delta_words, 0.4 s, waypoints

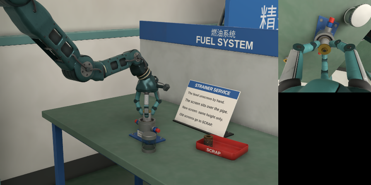R 32 452 1429, 0 100 0, -90 -1 -43, 30, tips 0 -23 153, 20 12 152, -20 12 153. Base. Camera 567, 0 25 97, 100 0 0

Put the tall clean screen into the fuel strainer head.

R down 3 tipaway 0 close 15t500508497i489494495m512492495 B500500500
